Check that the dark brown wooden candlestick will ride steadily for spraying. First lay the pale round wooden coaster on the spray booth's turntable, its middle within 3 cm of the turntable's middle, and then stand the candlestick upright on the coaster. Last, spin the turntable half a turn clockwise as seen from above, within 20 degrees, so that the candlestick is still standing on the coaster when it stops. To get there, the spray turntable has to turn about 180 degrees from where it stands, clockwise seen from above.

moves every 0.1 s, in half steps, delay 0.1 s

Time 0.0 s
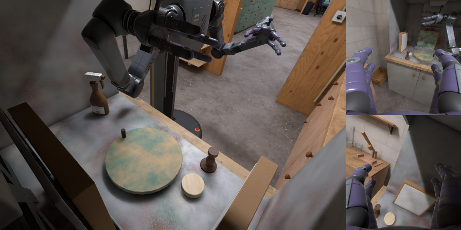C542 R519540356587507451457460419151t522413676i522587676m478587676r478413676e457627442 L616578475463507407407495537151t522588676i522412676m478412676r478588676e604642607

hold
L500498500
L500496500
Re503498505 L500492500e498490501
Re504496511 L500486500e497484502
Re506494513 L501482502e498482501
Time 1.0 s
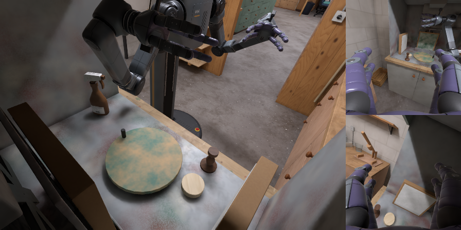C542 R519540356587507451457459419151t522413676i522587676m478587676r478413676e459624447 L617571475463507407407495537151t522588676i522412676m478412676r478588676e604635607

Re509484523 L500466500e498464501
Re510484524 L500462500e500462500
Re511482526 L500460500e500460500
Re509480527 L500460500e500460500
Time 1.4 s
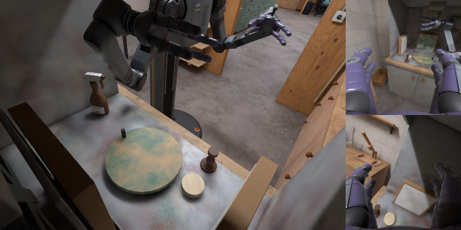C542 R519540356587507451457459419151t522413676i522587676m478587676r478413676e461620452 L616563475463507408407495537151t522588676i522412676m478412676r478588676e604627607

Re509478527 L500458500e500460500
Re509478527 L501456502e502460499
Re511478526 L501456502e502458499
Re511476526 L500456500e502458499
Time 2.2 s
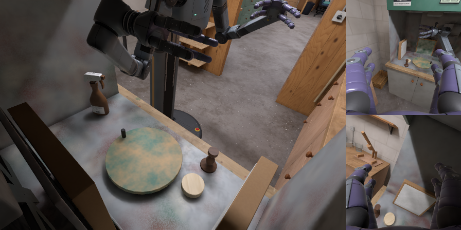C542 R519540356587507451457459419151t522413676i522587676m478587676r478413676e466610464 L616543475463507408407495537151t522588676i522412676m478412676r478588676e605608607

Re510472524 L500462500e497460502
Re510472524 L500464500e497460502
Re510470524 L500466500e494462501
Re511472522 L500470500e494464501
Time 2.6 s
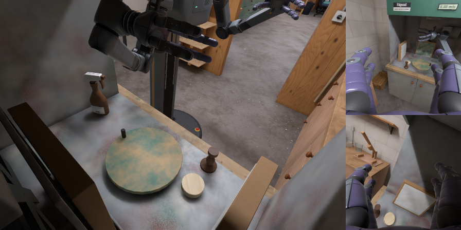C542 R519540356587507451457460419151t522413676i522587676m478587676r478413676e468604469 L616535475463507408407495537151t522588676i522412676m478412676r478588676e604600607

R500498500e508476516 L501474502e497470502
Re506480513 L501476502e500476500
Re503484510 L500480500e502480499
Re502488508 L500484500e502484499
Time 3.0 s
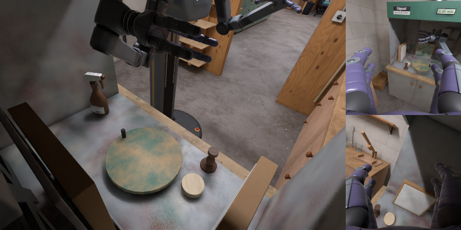C542 R519540356587507451457459419151t522413676i522587676m478587676r478413676e470599473 L616530475463507408407495537151t522588676i522412676m478412676r478588676e604594607

L500488500e500488500
L500492500e500492500
L500496500
hold
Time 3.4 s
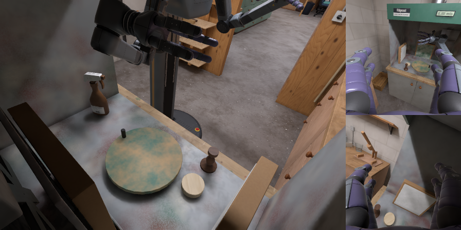C542 R519540356587507451457460419151t522413676i522587676m478587676r478413676e470598474 L616528475463507408407495537151t522588676i522412676m478412676r478588676e604592607

hold
R498492501505498485500t500508500i500492500m500492500r500508500
R495484499510496466500t500512500i500488500m500488500r500512500
R490482495515496451500t500511500i500489500m500489500r500511500
R487482494519496439500t500508499i500490499m500490499r500510499
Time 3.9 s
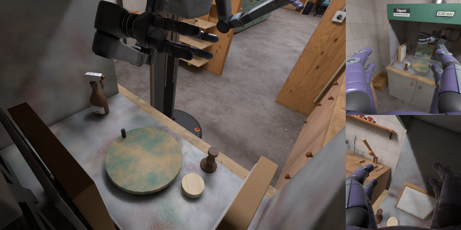C542 R517537355588491453452476416132t522424676i522576676m478576676r478424676e477600474 L616528475463507407407495537151t522588676i522412676m478412676r478588676e604592607

R487488489521494434500t500505500i500489500m500489500r500511500
R487494487523492433500t500505500i500489500m500489500r500511500e593508507
R490500480526492435500t500506500i500488500m500488500r500512500
R493508474527492437500t500508500i500496500m500496500r500504500
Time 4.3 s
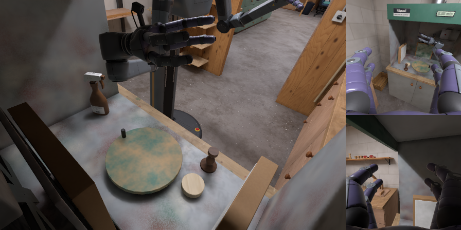C542 R514534353579461453453511412114t522431676i522564676m478564676r478436676e495602477 L616528475463507407407495537151t522588676i522412676m478412676r478588676e604592607

R499516468531490439500t500508500i500496500m500496500r500504500
R506522464535490442500t500509500i500496500m500496500r500504500
R510528459537490445500t500500501i500494500m500494500r500506500
R514532457539488448500t500510500i500478498m500478498r500522498
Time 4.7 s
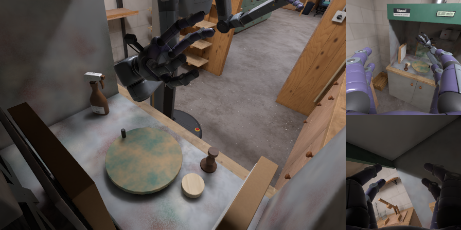C542 R514538345561442446474550417097t522441676i522558676m478558676r478442676e510600478 L616528475463507407407495537151t522588676i522412676m478412676r478588676e604592607

R518536452541488452500t500503500i500499500m500499500r500501500e550488505
R519538451543488455500t500510499i500492500m500492500r500508500e545488505
R521538450542488458500t500498500i500511501m500511501r500489501
R521540450542490458500t500497500
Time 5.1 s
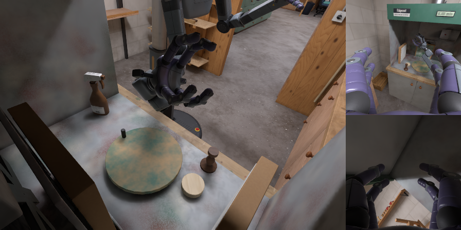C542 R518547333544442431509579440081t522448676i522549676m478549676r478451676e519598479 L617528475463507407407495537151t522588676i522412676m478412676r478588676e604592607

R519542451543492460500i500508500m500508500r500492500
R515542451545494462500
R509542453545498462500
R504542456542502461500
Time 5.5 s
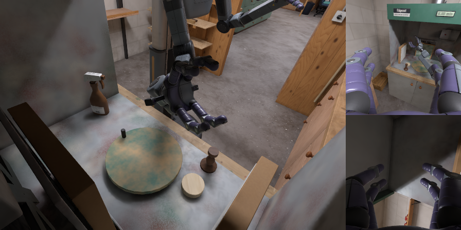C542 R521555322534454418535587465093t522444676i522556676m478556676r478444676e523597479 L617528475463507407407495537151t522588676i522412676m478412676r478588676e604592607

R496538463540506462500
R487534466538510463500
R479528473537514464500
R473522482533516466500
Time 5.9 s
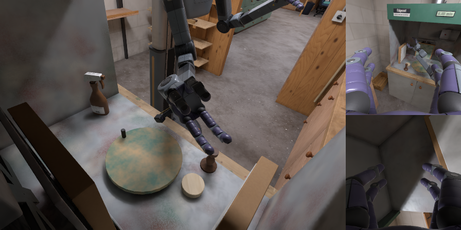C542 R519564314518472406560579488093t522444676i522557676m478556676r478444676e522597480 L617528475463507407407495537151t522588676i522412676m478412676r478588676e604592607

R470514490526516473500
R472508496520516479500
R475510501518514480500
R481522507522514478500
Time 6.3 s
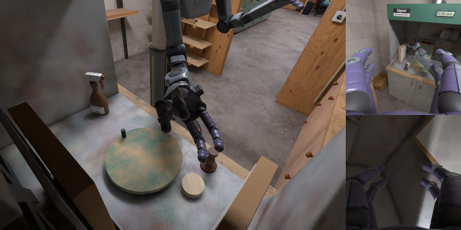C542 R512568312501489401575566494094t522444676i522557676m478557676r478444676e499602479 L617528475463507408407495537151t522588676i522412676m478412676r478588676e604592607

R487528510527514479500
R501540513534512482500
R514552515537506487500
R524562516540500492500
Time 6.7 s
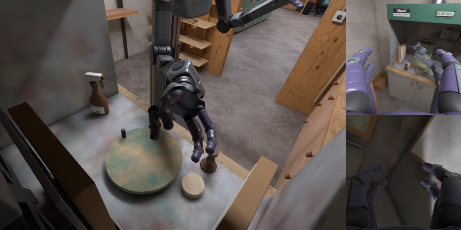C542 R511576314493509401583556500094t522444676i522557676m478557676r478443676e489602478 L617528475463507407407495537151t522588676i522412676m478412676r478588676e604592607

R529568517540494497500
R534570517539490500500e485496483
R537572515540488501500
R538572517539486502500
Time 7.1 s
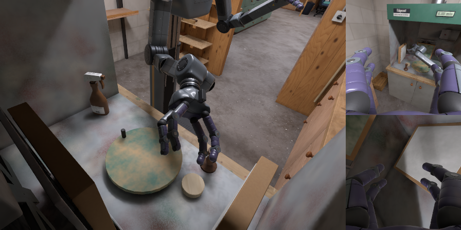C542 R519595318500541409583551523094t522444676i522557676m478557676r478443676e485601474 L616528475463507408407495537151t522588676i522412676m478412676r478588676e604592607

R536574518538484505500
R533576515539482507500
R528576516540480504500e496488463
R523576514542480503500e501488460
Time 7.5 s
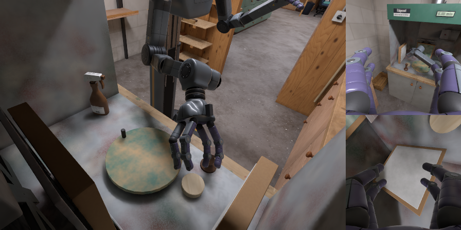C542 R527613323509565425576544547094t522444676i522557676m478557676r478443676e482599468 L616528475463507407407495537151t522588676i522412676m478412676r478588676e604592607

R517578513544482504500e503484451
R509578511549482503500e507480442
R502574511551482500500e513474436
R495564510549486496500
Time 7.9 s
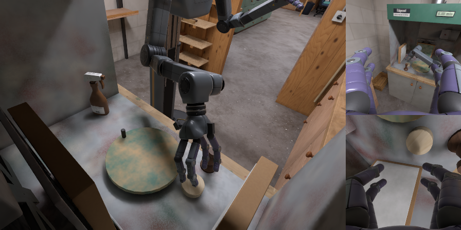C542 R529629326515585449569528567094t522444676i522557676m478557676r478443676e484595457 L617528475463507407407495537151t522588676i522412676m478412676r478588676e604592607

R492550510545488494500
R492532510536492494500
R495516508526494493500
R499508505
